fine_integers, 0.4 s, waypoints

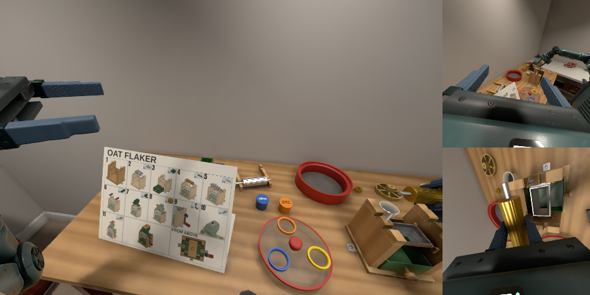R 448 -446 1119, 51 1 -86, -86 1 -50, 35. L 328 232 1353, 55 -83 -7, -83 -54 -12, 110. Base. Camera 118 12 1436, 82 11 -56, 14 -99 0
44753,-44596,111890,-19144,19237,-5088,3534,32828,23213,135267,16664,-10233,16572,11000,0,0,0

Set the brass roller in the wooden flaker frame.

44639,-44696,107969,-19142,19229,-5107,0,32792,23224,135279,16660,-10234,16576,11000,-3,5,-1
